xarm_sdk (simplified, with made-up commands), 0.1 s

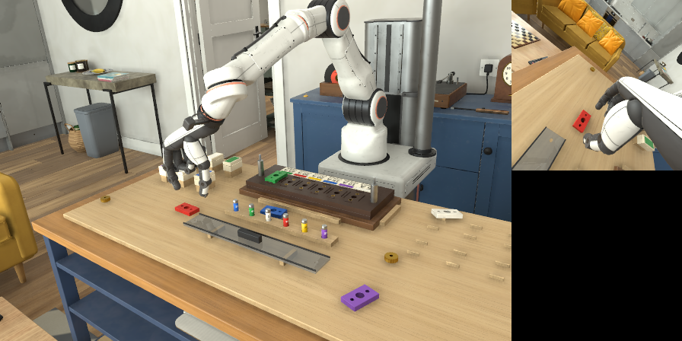R 696 -172 918, 0 0 -100, 6 -100 0, 44, tips 21 21 176, 21 112 178, 9 62 105, -14 57 94, -31 55 85. Base. Camera 1372 619 1358, -71 -60 -37, -62 78 -7
arm.set_servo_cartesian([695.6, -171.7, 917.7, 179.9, 0.3, 3.4])
arm.set_gripper_position(277)
arm.move_thumb(21.0, 21.4, 176.4)
arm.move_index(21.4, 112.1, 177.9)
arm.move_middle(8.9, 62.2, 105.4)
arm.move_ring(-13.8, 56.9, 94.0)
arm.move_little(-30.5, 55.1, 84.6)
base.move(0.0, 0.0, 0.0)

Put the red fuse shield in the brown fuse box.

arm.set_servo_cartesian([708.2, -179.0, 904.7, 179.7, 0.2, -2.6])
arm.set_gripper_position(278)
arm.move_thumb(21.2, 21.6, 176.4)
arm.move_index(21.4, 111.7, 177.9)
arm.move_middle(8.9, 62.2, 105.5)
arm.move_ring(-13.8, 56.9, 93.2)
arm.move_little(-30.3, 55.0, 84.6)
